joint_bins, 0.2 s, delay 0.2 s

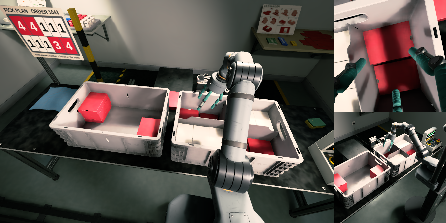R joints -11 15 48 69 -4 77 27, 674 81 225, 0 27 -96, 86 48 14, 99. Torso joints 740. Base. Head 10 49. Camera 17 182 871, 65 12 -75, 17 -98 0

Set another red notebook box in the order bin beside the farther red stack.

121 130 144 129 112 105 152 147 128 128 128 128 128 128
